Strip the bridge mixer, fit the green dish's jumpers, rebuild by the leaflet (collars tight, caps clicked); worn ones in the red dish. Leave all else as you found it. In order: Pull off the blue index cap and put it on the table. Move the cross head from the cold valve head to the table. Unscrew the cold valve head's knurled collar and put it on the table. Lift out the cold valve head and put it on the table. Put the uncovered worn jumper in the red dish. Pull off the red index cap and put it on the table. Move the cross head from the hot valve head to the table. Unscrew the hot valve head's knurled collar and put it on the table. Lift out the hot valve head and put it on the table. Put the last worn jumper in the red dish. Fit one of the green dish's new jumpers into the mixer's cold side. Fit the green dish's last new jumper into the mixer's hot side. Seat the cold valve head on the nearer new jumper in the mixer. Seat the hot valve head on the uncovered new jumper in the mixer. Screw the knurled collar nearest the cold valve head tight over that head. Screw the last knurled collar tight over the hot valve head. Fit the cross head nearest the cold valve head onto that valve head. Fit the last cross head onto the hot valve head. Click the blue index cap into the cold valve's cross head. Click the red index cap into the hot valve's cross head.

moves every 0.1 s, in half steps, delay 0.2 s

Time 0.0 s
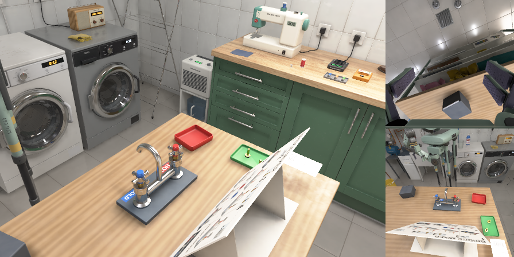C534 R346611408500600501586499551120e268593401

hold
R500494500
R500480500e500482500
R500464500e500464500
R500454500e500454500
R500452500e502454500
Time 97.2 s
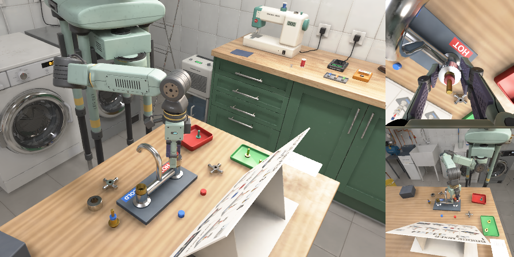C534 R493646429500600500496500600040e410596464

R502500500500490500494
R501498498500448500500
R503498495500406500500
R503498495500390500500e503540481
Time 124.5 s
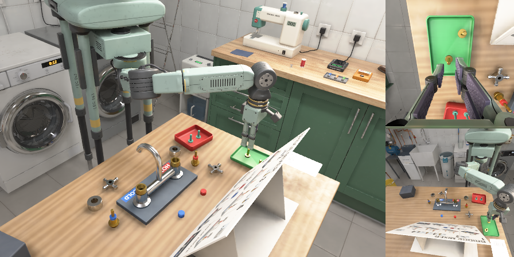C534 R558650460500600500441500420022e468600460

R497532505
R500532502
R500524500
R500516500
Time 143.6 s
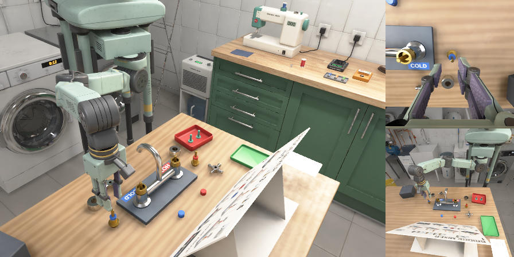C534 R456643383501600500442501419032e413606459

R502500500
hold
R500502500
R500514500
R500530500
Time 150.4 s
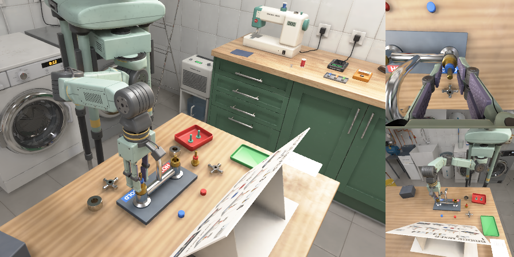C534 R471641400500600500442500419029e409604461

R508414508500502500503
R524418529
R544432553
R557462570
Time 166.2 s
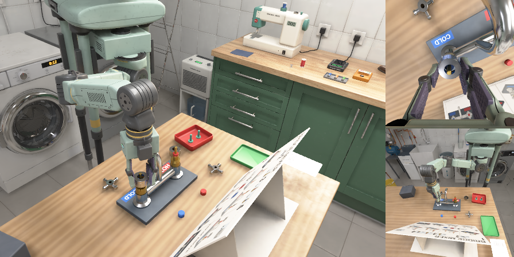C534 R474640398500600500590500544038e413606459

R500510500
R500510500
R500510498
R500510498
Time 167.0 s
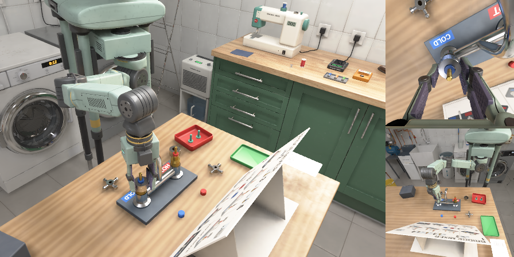C534 R474644398500600500590500544038e412609459

R500498500
hold
hold
hold
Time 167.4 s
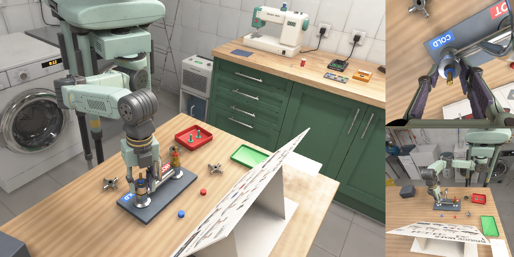C534 R473645398500600501590500544038e411609459

hold
hold
R500498500
R500494500
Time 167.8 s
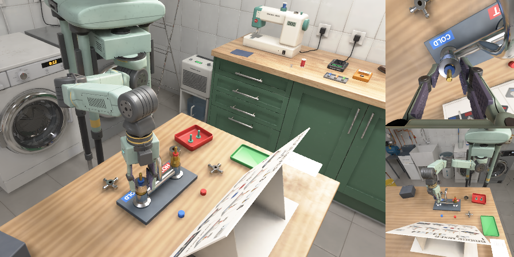C534 R474644398500600500590500544038e412609459

R500494500
hold
hold
hold
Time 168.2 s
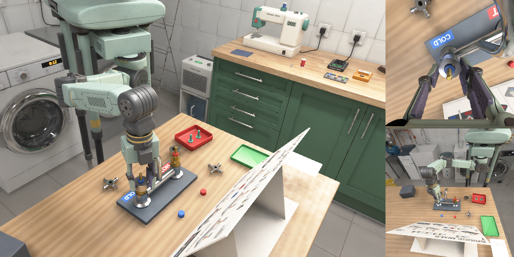C534 R474643398500600500590500544038e412608459

hold
R500504500
R500508500
R500500500
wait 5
R500496500
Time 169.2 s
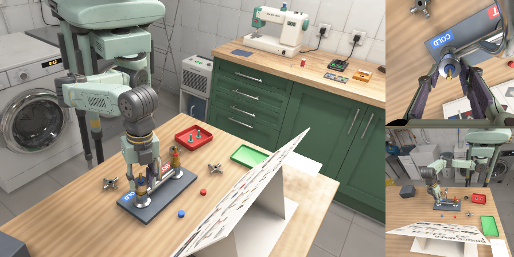C534 R474643398500600500590500544038e412608459

R500492500
hold
hold
hold
hold
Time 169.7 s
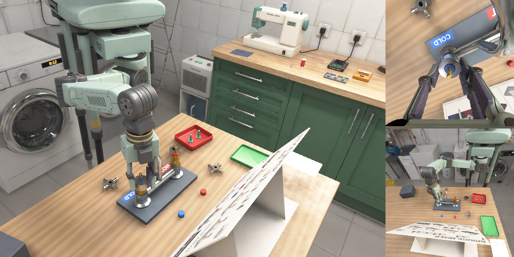C534 R474642398500600500590500544038e412608459

R500502498
R500504498
R500506498
R500508500
R500508500
R500512500500498500500
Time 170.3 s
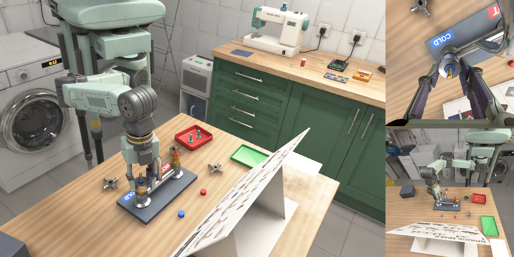C534 R474643397500600500590500544038e412608459

R500500500500500500500
hold
hold
hold
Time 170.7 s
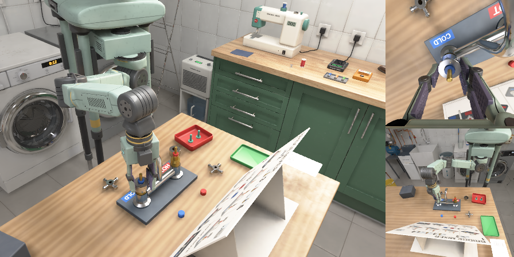C534 R474643397500600500590500544038e412608459

hold
hold
R500496500500498500500
R500492500
hold
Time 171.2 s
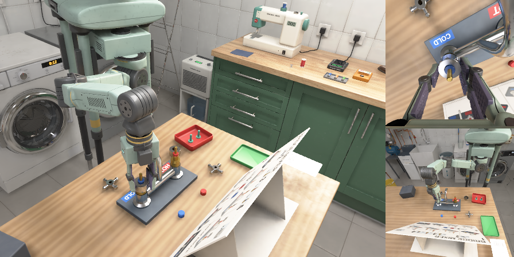C534 R474643397500600500590500544038e412608459

hold
hold
R500500502
R502502501
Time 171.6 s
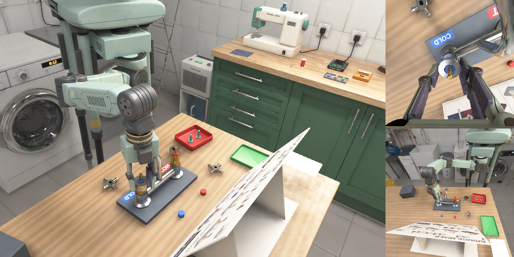C534 R474642397500600500589500545038e412608459

R502504501
R502506501
R500508502
R500510500
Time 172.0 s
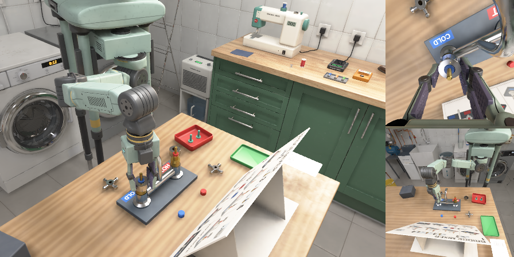C534 R474643398500600500589500545038e412608459

R500512500
R500500500500500500500
hold
hold
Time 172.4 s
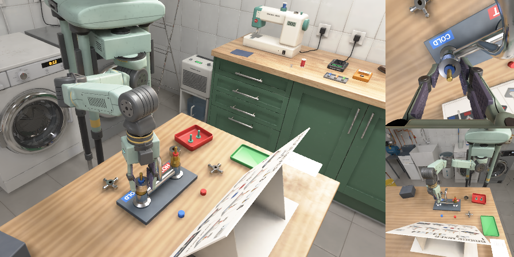C534 R474644398500600499589500545038e412609459

hold
hold
hold
R500496500502500500500
R500492500
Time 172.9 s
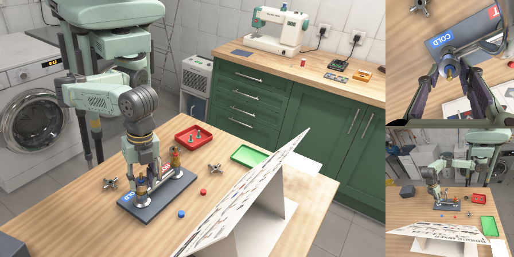C534 R474643398500600499589500545038e412608459

hold
hold
hold
hold
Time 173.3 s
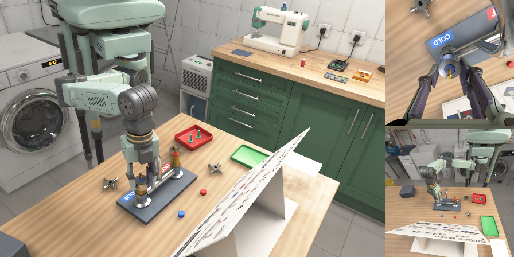C534 R474642398500600500589500545038e412608459

R498502499
R498504499
R498506500
R500508500
R500508500
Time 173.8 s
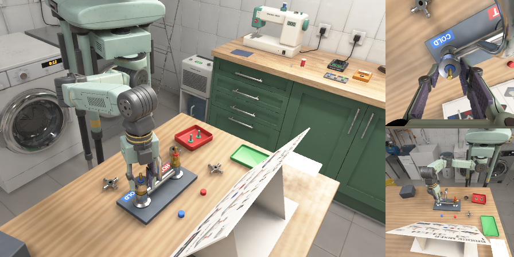C534 R474643398500600500589500545038e412608459

R500508500
R500508500
R500506500
R500504500
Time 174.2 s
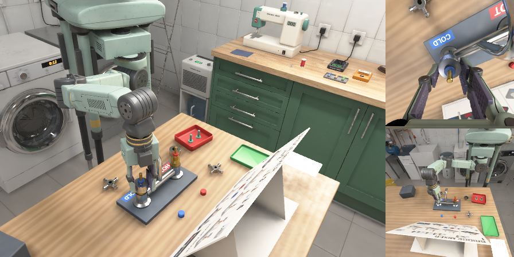C534 R474645398500600500589500545038e412609459

hold
R500504500
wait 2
R498504499500548500500
R496504499500594500500
R494504500498612500500
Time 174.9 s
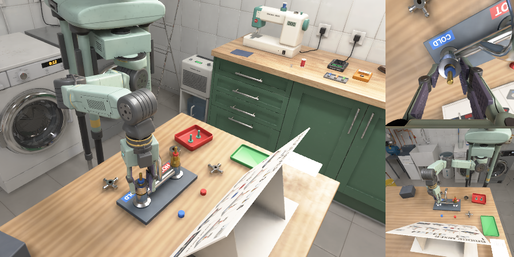C534 R473645398500600500589500545038e411610459

R494504500498612499500
R494504501500616498500
R494504501500616498500
R495504503500614498500
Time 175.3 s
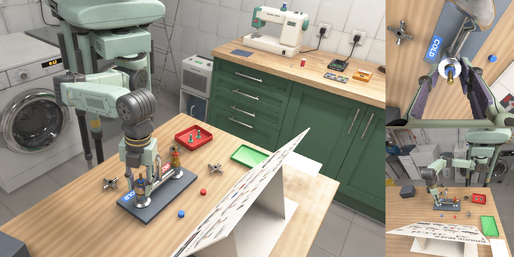C534 R472645398500600499596500472038e410607460

R495504505500614498500
R495504505500614500500
R497504505500614500500
R498504507500614500500
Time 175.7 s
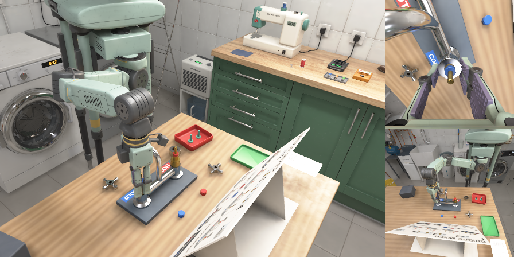C534 R471645398500600500542500409038e409605461

R500504506500614500500
R500504506500614500500
R501504506500612500500
R503504505500616500500
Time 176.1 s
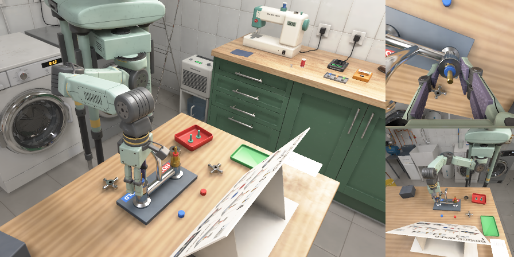C534 R471645400500600500459500409038e408601463

R503504505500616500500
R503504503500616500500e500496502
R504504501500614500500
R504504501500616498500e504496499
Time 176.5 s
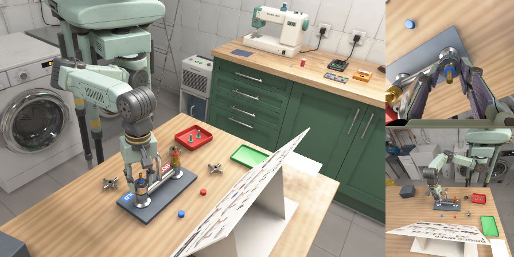C534 R472646401500600500405500470038e409597464

R504504499500616498500e501508496
R504502499501614498500
R503502497501616498500e506498499
R503502497500612500500e503506497
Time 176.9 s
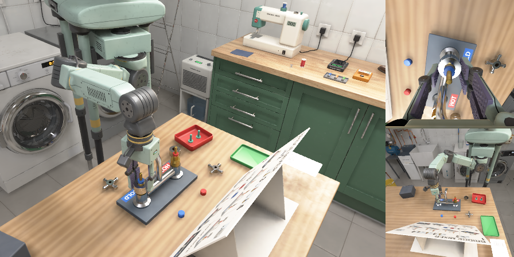C534 R474646401500600500414500551038e410597464

R501502496500614500500
R501502496500614498500
R499502496500606498500
R500502498500566500500
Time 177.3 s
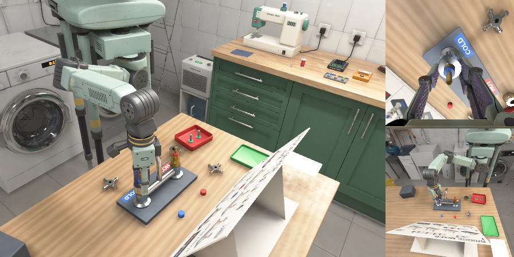C534 R474646399500600500482500598038e411596463

R500502500500526500500
hold
hold
R500500500
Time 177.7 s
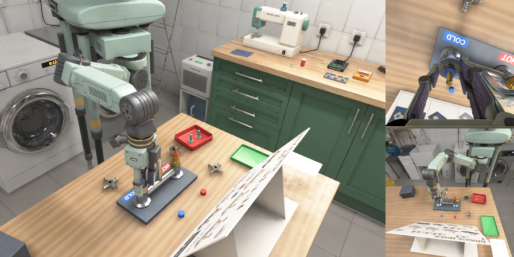C534 R474646399500600500532500595038e412594464

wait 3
R500500500500500500510
R500500500500500500509
hold
hold
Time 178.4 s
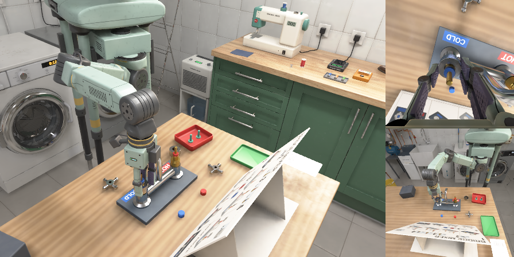C534 R474646399500600500532500595043e412594464

R500500500500498500500
R500502502500462500500
R500502506500416502500
R498502509500390502500
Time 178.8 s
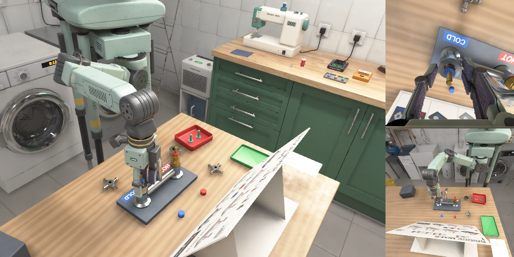C534 R474646399500600500529500596047e412594464

R498502507500388500500
R497500505500388500500
R497500505500386502500
R495500503500388502500
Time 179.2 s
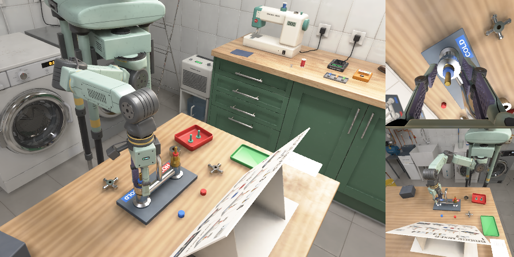C534 R474646400501600500441500581047e410598463

R495502503500386502500
R494500501500386502500
R494500500500384502500
R493500498500388502500
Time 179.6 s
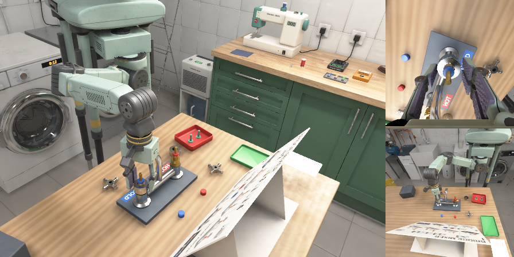C534 R473646401500600500402500519047e408601463

R493500498502386501500
R495500495502384501500
R497502495500386502500
R499500494500386500500
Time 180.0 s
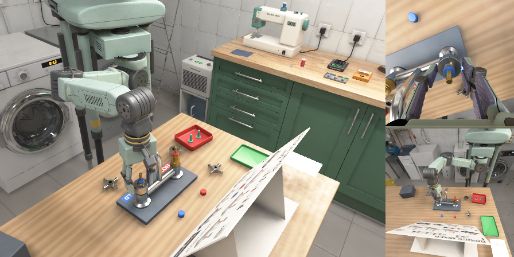C534 R471646400500600500428500430047e408606461

R499500494500384500500e500500500
R499500494500388502500
R500500494500388502500
R504502493500384502500
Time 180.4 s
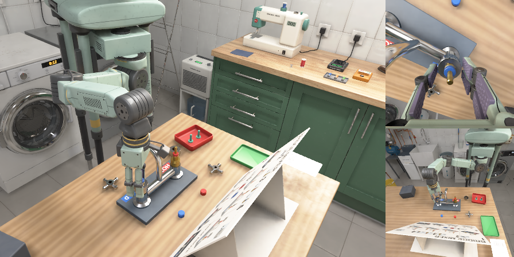C534 R471646399500600500494500400047e408607461

R504500493500386502500
R505498497500384500500e503486503
R505500497500386500500
R504500499500384502500
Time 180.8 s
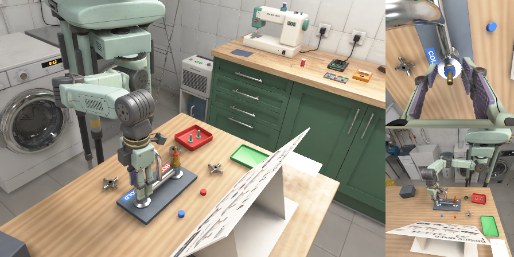C534 R472646398500600500572500430047e410609459

R506502499500386502500
R506500500500386502500
R507498502500386502487
R504500501500426500500
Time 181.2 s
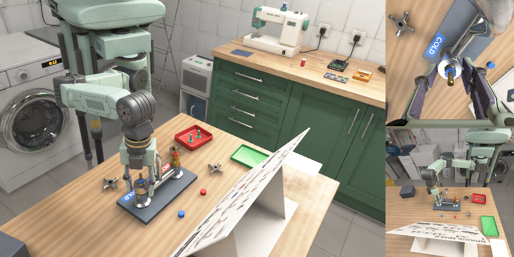C534 R473646397500600500600500510047e410608459

R502502500500470500500
R500500500
hold
hold
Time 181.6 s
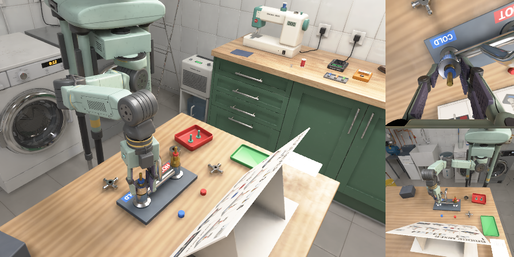C534 R474646398500600500585500552040e411610459

R500500500500504500494
R498500499500540500500
R496500499500584500500
R494500500500608498500
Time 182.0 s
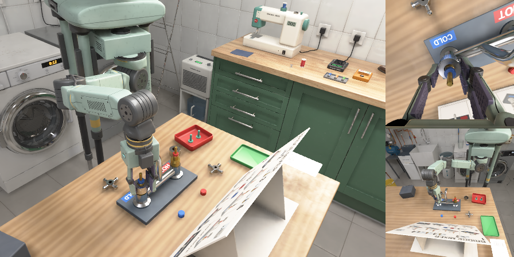C534 R474646398500600500588500548039e411610459

R494500500500614498500
R494500501500614498500
R494500501500616498500
R495500503500616498500
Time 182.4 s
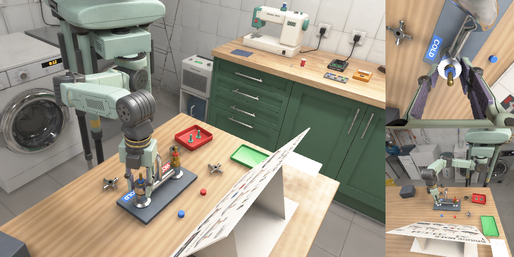C534 R472646398500600500596500471039e410608459

R495500503500614498500
R495500505498616499500
R497500505498616500500
R498500507498614500500
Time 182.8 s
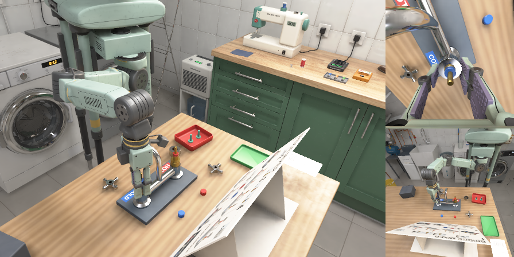C534 R471646398500600500541500409039e409605461

R500500506498616499500e497474511
R500500506500616498500
R501500506500616500500
R503500505500614500500
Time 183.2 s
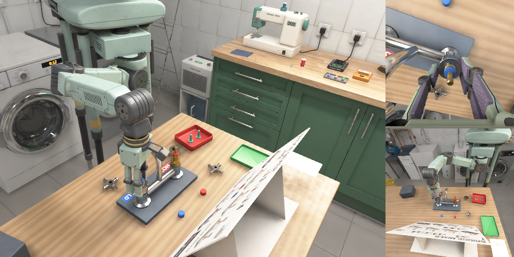C534 R471646400500600500457500410039e408601463

R503500505500614500500e501492504
R505500503500616500500e502500500
R505500503500616500500
R504500501500614498500e503502497
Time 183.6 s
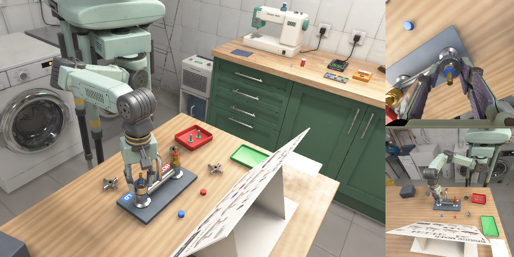C534 R472646401500600500404500473039e408597464

R504500499500614498500
R504500499500614498500e506494500
R503500497500614498500e503506495
R503500497500614498500
